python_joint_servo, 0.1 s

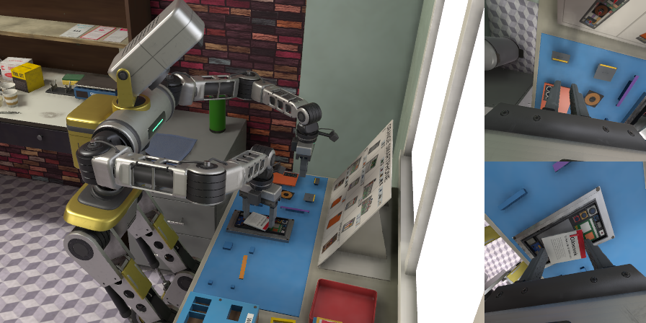R joints 96 13 -107 95 -85 74 5, 411 -1 42, 0 0 -100, 97 -25 0, 71. L joints 76 48 -77 87 81 -92 39, 496 268 54, 0 0 -100, 1 -100 0, 19. Torso joints 352. Base. Camera 658 -1200 994, -21 82 -53, 97 26 2
right.servo_j([1.674, 0.230, -1.861, 1.653, -1.489, 1.299, 0.082])
right.gripper.move(0.071)
left.servo_j([1.335, 0.839, -1.352, 1.526, 1.414, -1.607, 0.676])
left.gripper.move(0.019)
torso.move(0.352)
base.move(0.000, 0.000, 0.000)

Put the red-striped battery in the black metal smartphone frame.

right.servo_j([1.654, 0.193, -1.856, 1.644, -1.506, 1.299, -0.137])
right.gripper.move(0.068)
